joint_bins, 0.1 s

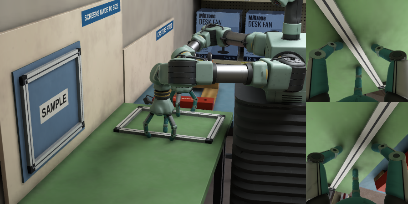R joints 92 43 -103 115 -122 94 -38, 446 -195 865, 0 0 -100, -15 -99 0, 83, tips 0 -48 147, 46 21 147, -46 20 146. L joints 96 25 -109 100 -112 86 -49, 490 95 865, 0 0 -100, -15 -99 0, 81, tips 0 48 147, 45 -20 146, -45 -20 146. Torso joints 331. Base. Camera 241 1811 1581, 15 -93 -32, -99 -16 0

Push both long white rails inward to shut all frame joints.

132 129 129 130 130 131 127 150 128 128 128 127 128 128 129 128 128 132 129 129 130 130 131 127 149 128 128 128 127 127 128 129 127 129 128 128 128 128
